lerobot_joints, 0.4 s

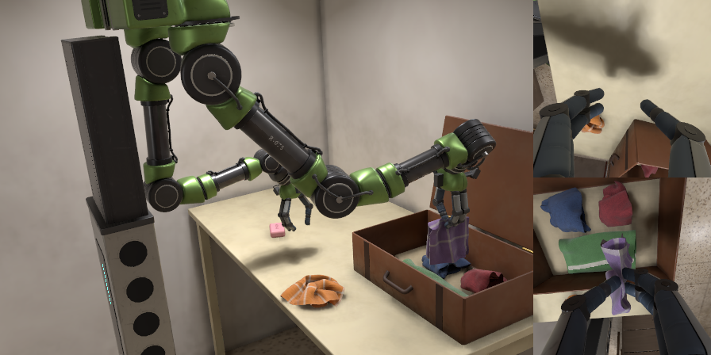R joints 16 34 75 43 -114 91, 635 -313 253, 0 0 -100, -1 -100 0, 0, tips 0 -10 145, 12 7 147, -12 7 147. L joints -1 -12 112 4 -60 -163, 458 174 123, 1 -26 -97, 98 20 -4, 50, tips 0 34 146, 12 -33 147, -12 -33 147. Torso joints 731. Base. Camera -268 -1254 815, 38 87 -31, 90 -43 -9
{"right_j1.pos": 16.4, "right_j2.pos": 33.7, "right_j3.pos": 75.2, "right_j4.pos": 42.8, "right_j5.pos": -114.4, "right_j6.pos": 90.6, "right_grip.pos": 0, "right_thumb_x.pos": 0.0, "right_thumb_y.pos": -9.8, "right_thumb_z.pos": 145.4, "right_index_x.pos": 11.5, "right_index_y.pos": 6.9, "right_index_z.pos": 146.5, "right_middle_x.pos": -11.5, "right_middle_y.pos": 6.7, "right_middle_z.pos": 146.6, "left_j1.pos": -0.5, "left_j2.pos": -11.8, "left_j3.pos": 112.1, "left_j4.pos": 4.4, "left_j5.pos": -60.3, "left_j6.pos": -163.2, "left_grip.pos": 40, "left_thumb_x.pos": 0.0, "left_thumb_y.pos": 34.3, "left_thumb_z.pos": 145.7, "left_index_x.pos": 11.5, "left_index_y.pos": -33.0, "left_index_z.pos": 146.9, "left_middle_x.pos": -11.5, "left_middle_y.pos": -33.0, "left_middle_z.pos": 146.9, "t1.pos": 731.3, "forward.pos": 0.0, "left.pos": 0.0, "turn_left.pos": 0.0}

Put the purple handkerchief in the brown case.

{"right_j1.pos": 20.0, "right_j2.pos": 35.5, "right_j3.pos": 65.3, "right_j4.pos": 40.4, "right_j5.pos": -110.6, "right_j6.pos": 82.0, "right_grip.pos": 0, "right_thumb_x.pos": 0.0, "right_thumb_y.pos": 8.1, "right_thumb_z.pos": 136.5, "right_index_x.pos": 11.5, "right_index_y.pos": -6.9, "right_index_z.pos": 140.6, "right_middle_x.pos": -11.5, "right_middle_y.pos": -7.2, "right_middle_z.pos": 139.9, "left_j1.pos": -0.5, "left_j2.pos": -11.8, "left_j3.pos": 112.1, "left_j4.pos": 4.4, "left_j5.pos": -60.3, "left_j6.pos": -163.2, "left_grip.pos": 40, "left_thumb_x.pos": 0.0, "left_thumb_y.pos": 34.7, "left_thumb_z.pos": 145.7, "left_index_x.pos": 11.5, "left_index_y.pos": -33.2, "left_index_z.pos": 147.0, "left_middle_x.pos": -11.5, "left_middle_y.pos": -33.8, "left_middle_z.pos": 146.6, "t1.pos": 731.3, "forward.pos": 0.0, "left.pos": -0.2, "turn_left.pos": 0.0}
